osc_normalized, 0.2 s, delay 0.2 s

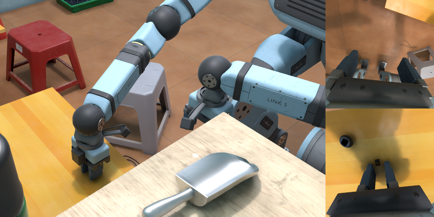R 781 -200 12, 0 0 -100, -1 100 0, 24. L 589 13 177, 0 0 -100, 0 -100 0, 94. Camera 1239 481 861, -57 -54 -62, -72 69 6

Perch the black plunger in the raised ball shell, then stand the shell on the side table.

[-0.008, -0.003, 0.025, 0.000, 0.000, 0.000, 0.55, 0.000, 0.000, 0.000, 0.000, 0.000, 0.000, -1.00]
